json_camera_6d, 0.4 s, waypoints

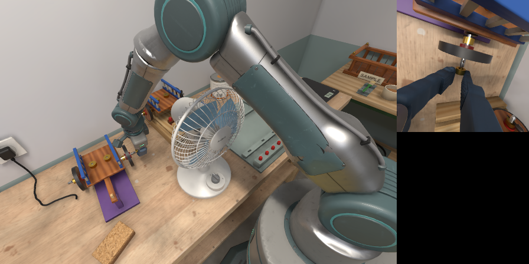R -238 63 792, -13 51 85, -52 -77 38, 17. Base. Camera 658, -4 -71 -70
{"arm": {"position": [-0.238, 0.063, 0.792], "rotation": [-0.846, 0.391, -0.363, -0.518, -0.765, 0.382], "gripper": 0.017}, "base": [0.000, 0.000, 0.000]}

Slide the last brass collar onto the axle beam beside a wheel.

{"arm": {"position": [-0.243, 0.065, 0.790], "rotation": [-0.845, 0.397, -0.358, -0.521, -0.763, 0.382], "gripper": 0.013}, "base": [0.000, 0.000, 0.000]}
